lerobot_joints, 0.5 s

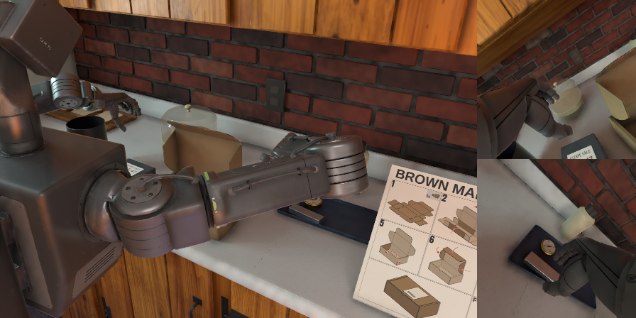R joints 101 51 -121 93 58 -52 75, 607 -296 979, -1 0 -100, 96 -27 -1, 43, tips 12 12 104, 18 67 105, 4 67 105, -11 68 102, -23 69 92. L joints 67 66 -58 127 46 -61 63, 537 198 1146, 35 -23 -91, -93 5 -37, 54, tips 12 -6 105, 18 -72 106, 3 -73 106, -10 -73 102, -23 -75 91. Torso joints 777. Base. Camera -331 -542 1589, 81 38 -46, 42 -91 0
{"right_j1.pos": 101.4, "right_j2.pos": 50.6, "right_j3.pos": -120.8, "right_j4.pos": 93.3, "right_j5.pos": 58.1, "right_j6.pos": -52.0, "right_j7.pos": 75.4, "right_grip.pos": 53, "right_thumb_x.pos": 12.1, "right_thumb_y.pos": 11.7, "right_thumb_z.pos": 103.9, "right_index_x.pos": 17.6, "right_index_y.pos": 67.1, "right_index_z.pos": 105.1, "right_middle_x.pos": 3.6, "right_middle_y.pos": 67.1, "right_middle_z.pos": 105.1, "right_ring_x.pos": -10.6, "right_ring_y.pos": 67.9, "right_ring_z.pos": 102.3, "right_little_x.pos": -23.4, "right_little_y.pos": 69.1, "right_little_z.pos": 91.7, "left_j1.pos": 67.3, "left_j2.pos": 66.2, "left_j3.pos": -57.6, "left_j4.pos": 127.1, "left_j5.pos": 46.3, "left_j6.pos": -61.3, "left_j7.pos": 62.7, "left_grip.pos": 66, "left_thumb_x.pos": 12.4, "left_thumb_y.pos": -6.3, "left_thumb_z.pos": 104.8, "left_index_x.pos": 18.1, "left_index_y.pos": -72.1, "left_index_z.pos": 105.7, "left_middle_x.pos": 2.9, "left_middle_y.pos": -72.7, "left_middle_z.pos": 105.5, "left_ring_x.pos": -10.4, "left_ring_y.pos": -72.7, "left_ring_z.pos": 102.0, "left_little_x.pos": -22.9, "left_little_y.pos": -74.6, "left_little_z.pos": 91.4, "t1.pos": 777.3, "forward.pos": 0.0, "left.pos": 0.0, "turn_left.pos": 0.0}

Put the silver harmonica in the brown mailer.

{"right_j1.pos": 98.0, "right_j2.pos": 46.4, "right_j3.pos": -121.1, "right_j4.pos": 85.3, "right_j5.pos": 58.4, "right_j6.pos": -47.9, "right_j7.pos": 74.5, "right_grip.pos": 54, "right_thumb_x.pos": 12.1, "right_thumb_y.pos": 11.3, "right_thumb_z.pos": 103.9, "right_index_x.pos": 17.6, "right_index_y.pos": 67.2, "right_index_z.pos": 105.1, "right_middle_x.pos": 3.6, "right_middle_y.pos": 66.6, "right_middle_z.pos": 105.2, "right_ring_x.pos": -10.6, "right_ring_y.pos": 67.8, "right_ring_z.pos": 102.3, "right_little_x.pos": -23.4, "right_little_y.pos": 69.2, "right_little_z.pos": 91.7, "left_j1.pos": 66.9, "left_j2.pos": 66.3, "left_j3.pos": -57.7, "left_j4.pos": 127.2, "left_j5.pos": 45.9, "left_j6.pos": -60.9, "left_j7.pos": 62.9, "left_grip.pos": 66, "left_thumb_x.pos": 12.4, "left_thumb_y.pos": -6.4, "left_thumb_z.pos": 105.0, "left_index_x.pos": 18.1, "left_index_y.pos": -72.3, "left_index_z.pos": 105.7, "left_middle_x.pos": 2.9, "left_middle_y.pos": -72.9, "left_middle_z.pos": 105.5, "left_ring_x.pos": -10.4, "left_ring_y.pos": -72.9, "left_ring_z.pos": 102.0, "left_little_x.pos": -22.9, "left_little_y.pos": -74.6, "left_little_z.pos": 91.3, "t1.pos": 780.0, "forward.pos": 0.1, "left.pos": 0.0, "turn_left.pos": 0.0}
